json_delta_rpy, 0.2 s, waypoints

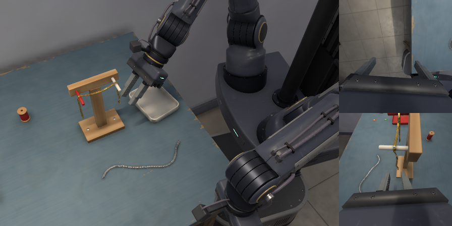R 517 -15 129, 63 25 -73, 36 -93 -1, 30. L 395 412 140, 0 0 -100, 0 -100 0, 110. Camera 634 637 905, -21 -58 -79, -95 30 4

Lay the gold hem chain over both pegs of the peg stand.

{"right": {"position": {"x": -0.2, "y": -0.1, "z": -0.6}}, "left": {"position": {"x": -0.2, "y": -0.1, "z": -0.1}, "rotation": {"roll": 0.0, "pitch": -0.1, "yaw": 0.0}}}
